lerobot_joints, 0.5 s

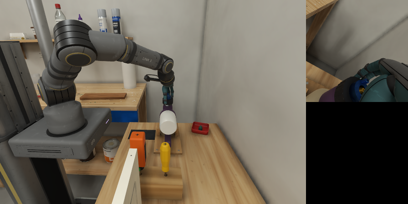R joints 44 53 78 105 -37 39 -31, 466 195 208, 0 -2 -100, 32 95 -2, 56, tips 13 5 105, 18 74 105, 3 73 106. Torso joints 565. Base. Camera 452 -501 486, -8 92 -38, 100 7 -2
{"j1.pos": 43.8, "j2.pos": 52.7, "j3.pos": 77.8, "j4.pos": 105.2, "j5.pos": -36.7, "j6.pos": 38.6, "j7.pos": -31.4, "grip.pos": 69, "thumb_x.pos": 13.0, "thumb_y.pos": 5.0, "thumb_z.pos": 104.6, "index_x.pos": 17.7, "index_y.pos": 73.5, "index_z.pos": 105.5, "middle_x.pos": 3.2, "middle_y.pos": 73.4, "middle_z.pos": 105.8, "t1.pos": 564.6, "forward.pos": 0.0, "left.pos": 0.0, "turn_left.pos": 0.0}

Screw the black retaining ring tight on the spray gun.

{"j1.pos": 23.2, "j2.pos": 75.3, "j3.pos": 83.8, "j4.pos": 68.8, "j5.pos": -37.3, "j6.pos": 89.5, "j7.pos": -89.9, "grip.pos": 69, "thumb_x.pos": 13.2, "thumb_y.pos": 5.1, "thumb_z.pos": 104.6, "index_x.pos": 17.7, "index_y.pos": 73.9, "index_z.pos": 105.4, "middle_x.pos": 3.2, "middle_y.pos": 73.2, "middle_z.pos": 105.8, "t1.pos": 564.2, "forward.pos": 0.0, "left.pos": -0.1, "turn_left.pos": 0.0}
